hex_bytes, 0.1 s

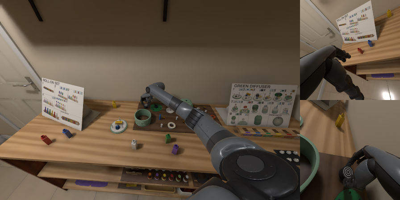R -35 568 660, 0 100 -1, -82 1 58, 17, tips 15 22 123, 25 69 125, 6 44 71, -13 40 63. L -548 321 72, -1 100 -1, 43 -1 -90, 96, tips 17 13 122, 29 -106 123, 6 -107 125, -18 -107 121. Base. Head -25 38. Camera 611, 0 62 79, 100 0 0

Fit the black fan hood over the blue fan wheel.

85180873F800800800F7F8008008008008008008008017E97FF8007EB800800800800800800000800800800800800800800800800800800800800800800800800
